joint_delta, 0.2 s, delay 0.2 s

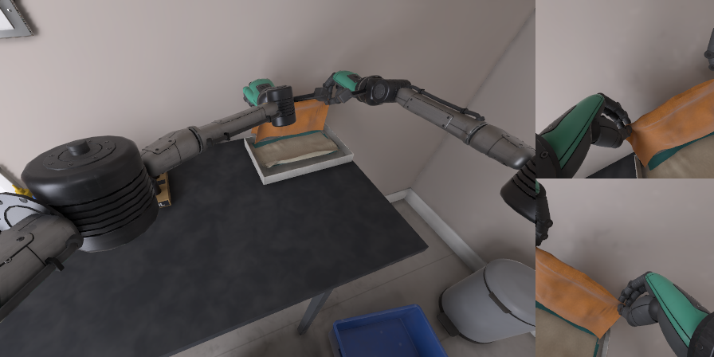R joints 74 43 -72 57 83 -17 -5, 761 -296 139, 47 17 -87, 86 16 49, 0, tips 17 44 123, 22 57 123, 5 53 123, -10 42 60, -22 40 55. L joints 83 -12 -89 39 12 -59 89, 725 -96 148, 49 2 -87, -85 -18 -49, 0, tips 16 -44 122, 21 -58 123, 4 -54 124, -10 -40 66, -21 -39 60. Torso joints 260. Base. Head -9 41. Camera 129 -13 512, 67 -11 -74, -15 -99 2

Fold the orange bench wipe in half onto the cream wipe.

R485513496520481515522500t502511495i499489495m500497499r500500500l500500500 L488508494524486486517500t502489496i499511495m500504497r500500500l500500500 B500500500 E499500
